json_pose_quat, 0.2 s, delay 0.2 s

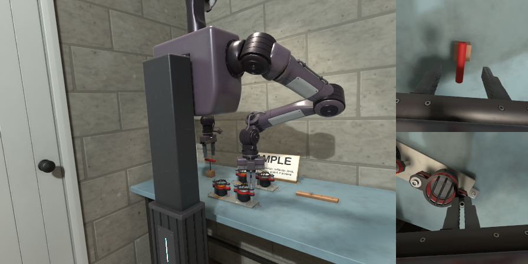R 241 -87 88, 0 0 -100, 53 -85 0, 7. L 457 312 139, 0 0 -100, -100 -1 0, 65. Base. Camera -600 -560 439, 74 67 -11, 66 -75 -7
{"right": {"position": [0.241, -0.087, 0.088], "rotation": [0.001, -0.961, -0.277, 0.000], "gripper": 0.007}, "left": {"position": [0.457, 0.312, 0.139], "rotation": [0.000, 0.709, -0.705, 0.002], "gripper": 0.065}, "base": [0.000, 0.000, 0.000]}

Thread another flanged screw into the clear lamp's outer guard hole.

{"right": {"gripper": 0.022}, "left": {"position": [0.457, 0.313, 0.139]}}
